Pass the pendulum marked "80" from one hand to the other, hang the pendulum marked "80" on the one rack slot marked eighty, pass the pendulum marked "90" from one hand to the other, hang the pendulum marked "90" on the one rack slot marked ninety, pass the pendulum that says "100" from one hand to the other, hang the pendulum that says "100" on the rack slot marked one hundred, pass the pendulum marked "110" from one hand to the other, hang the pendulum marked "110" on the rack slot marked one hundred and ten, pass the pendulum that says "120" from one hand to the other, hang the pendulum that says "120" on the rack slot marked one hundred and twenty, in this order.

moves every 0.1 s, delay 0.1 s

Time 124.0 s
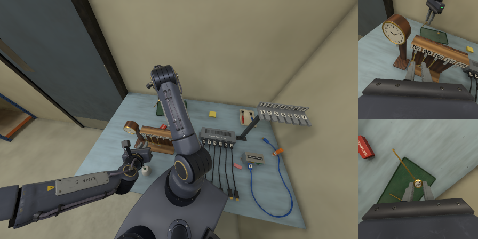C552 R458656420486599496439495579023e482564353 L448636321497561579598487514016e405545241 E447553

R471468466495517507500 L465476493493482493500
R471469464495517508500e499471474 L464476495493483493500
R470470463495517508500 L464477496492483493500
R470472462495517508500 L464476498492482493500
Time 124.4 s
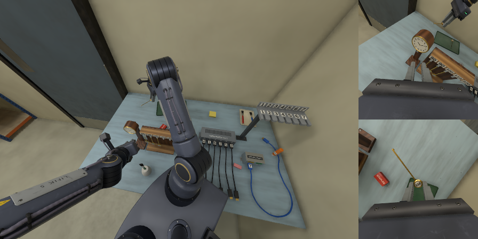C552 R447645408476597494458495590023e482555345 L435627319486568572591481536016e409538229 E447553

R471475462495516508500 L466478499493482493500
R472476462495516508500 L465478500493483493500
R470476460495517508500 L465477502492482493500
R470477459496517507500 L465478503492482493500
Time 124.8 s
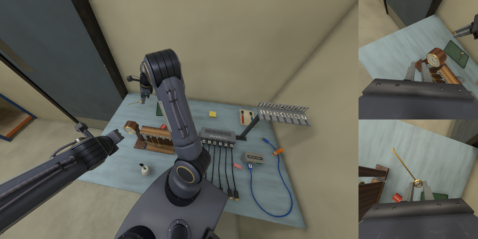C552 R435635393464593495481498598023e484544334 L420618320477577559577477559016e411535221 E447553

R472479459496516507500 L468479505493483493500
R473480459495516507500 L468479507493483493500
R473481458495517508500 L469478510493483493500
R474482457495517508500 L469479512493482493500
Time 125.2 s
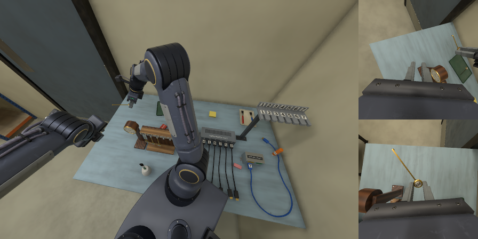C552 R423627377454589499504503600023e489536323 L407609323473585544558478578016e408537223 E447553

R475483456495517508500 L470479515493482493500
R476483455495516508500 L472480519493482493500
R479485455496516508500 L476481522493483493500
R481485454496516507500 L480483526493483493500
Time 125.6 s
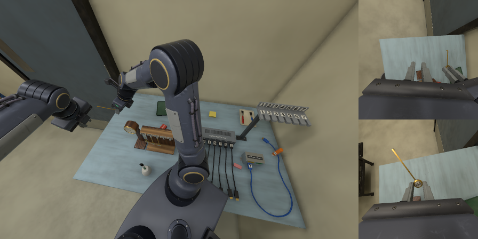C552 R412620357444582507529512595023e496530310 L394600331474593526532483593016e405543238 E447553

R484486456496516507500 L485486528493484494500
R488490466496512505500 L491491523495487496500
R493493475497509504500e500496480 L496494518497491497500
R497496487 L499496509499495499500
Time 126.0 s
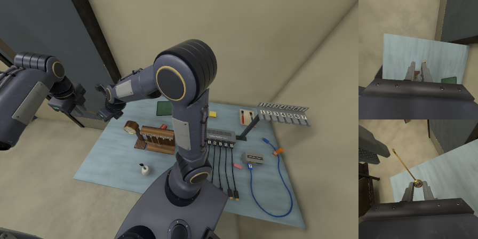C552 R406616344440579513544519588023e499528303 L390597340477596514514489598016e408550253 E447553

hold
hold
hold
hold
hold
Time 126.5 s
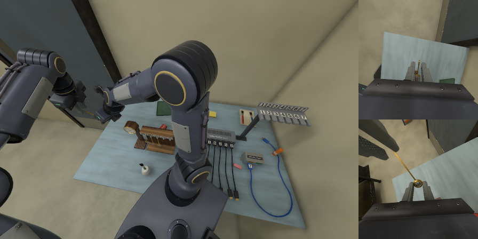C552 R406615342439578514546520587023e498528300 L390596342477596513511489599016e409553257 E447553

hold
L503507500
L505515501500501499500
L504518501
L501514501500500500500
L500508500
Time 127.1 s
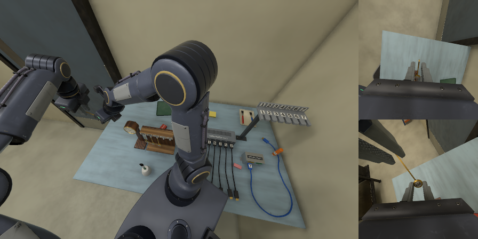C552 R406615342439578514546520587023e498528300 L391602343478597513512489599016e408554257 E447553

L500502499
hold
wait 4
L501499500
hold
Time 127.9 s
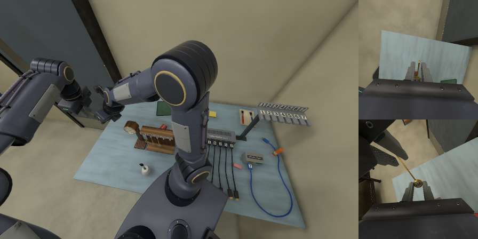C552 R406615342439578514546520587023e498528300 L391603343477597513512489599016e408554257 E447553

hold
hold
L500499498500500500484
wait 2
L501500499
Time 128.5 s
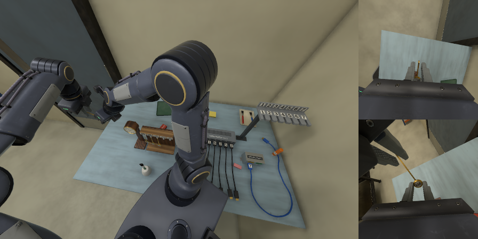C552 R406615342439578514546520587023e498528300 L391603343477597513512490599016e408554258 E447553

hold
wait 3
R501498498500500501517
hold
hold
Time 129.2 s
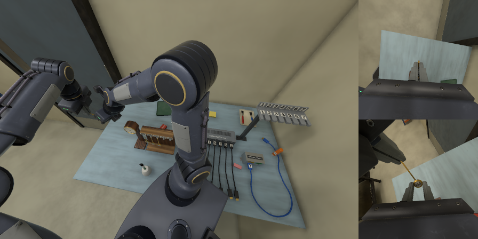C552 R406615342439578514546520587023e499528300 L391603343477597513512490599002e408554258 E447553

R500499499
hold
hold
hold
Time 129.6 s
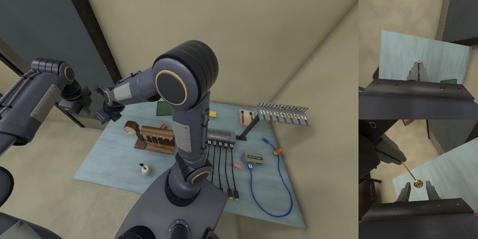C552 R406615342439578514545521587040e499528300 L391603343477597513512490599002e408554258 E447553

hold
R505491498
R511484499501500499500e510498489 L501499498501501500500
R518481507502495498500e516498496 L504501491502504502500e492494486
R523485518503489496500e517501509 L507504483504508504500
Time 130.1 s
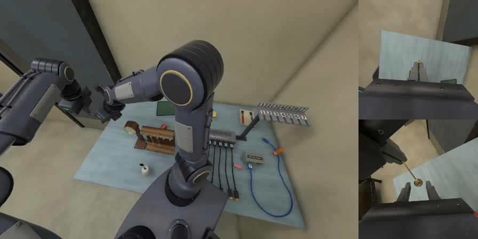C552 R409612342439578514545520587040e503527298 L391603343477596514513489599002e407553255 E447553

R526496529504485495500e512503521 L513508477506512506500
R527506535505483494500e502504523 L519511475507515506500
R528512537506482494500e494504523 L524513476508516507500
R528516537506482494491e488505521 L527514478508517507500
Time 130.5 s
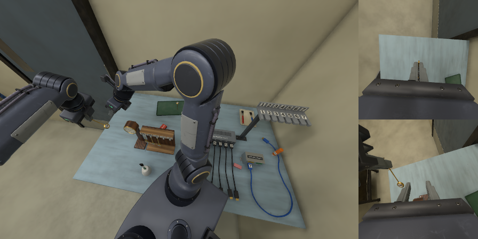C552 R417610353442581507529513595040e506528304 L395606336473593524528483595002e404546243 E447553

R528518535506482494500 L530515482508517507500
R529519535506482494500 L532515484507517507500
R529520535506482494500 L533516486507516507500
R529521534505482494500 L533515489508516507500
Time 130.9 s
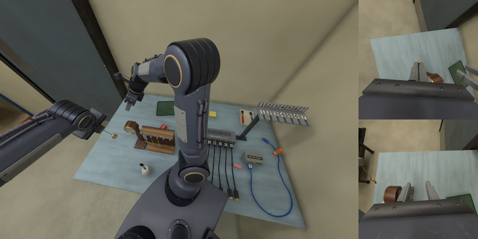C552 R431618370449586499502503600031e499531315 L408614328472586543554477581002e407539229 E447553

R529522533505482494500 L533515491508516507500
R530522533506482494500 L534515492508516507500
R531523533506482494500 L535516492508516508500
R531523533506482494500 L536516493508517508500
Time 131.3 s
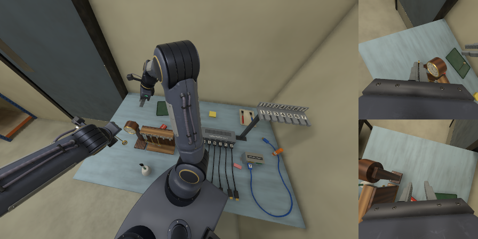C552 R441627382457590494479497598031e494535323 L420619325474578557571475566002e410537227 E447553

R530523532506482494500 L536515495508516507500
R530523531506482494500 L536515496508516507500
R531524531506482494500 L536516496508516507500
R530524531506482494500 L536516498508516507500
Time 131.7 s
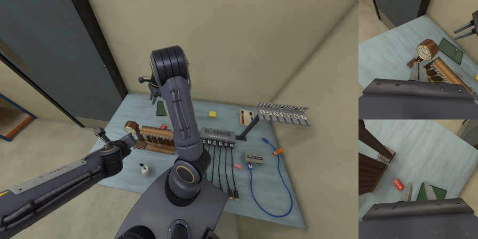C552 R454637396467594491454493589031e489543334 L435626323481568571586477545002e414536230 E447553

R531525531506482493500 L537517499508517508500
R530524530506482494500 L536516500508517508500
R532525530506482494500 L537516501508517507500
R532526530506482494500 L538516502509517507500
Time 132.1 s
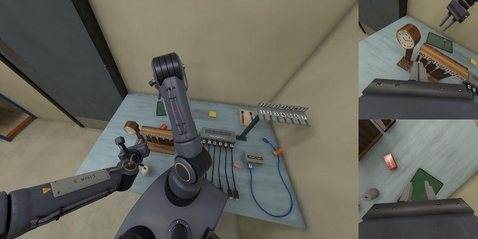C552 R466647408478597491433491573031e487552345 L449633322492559581596484522002e413541242 E447553

R531527530506482494500 L538516503509517507500
R530527530506482494500 L536517504508516507500
R530527529506482494500 L533517507508515507500
R530527528506482494500 L528516509507514506500e502528531
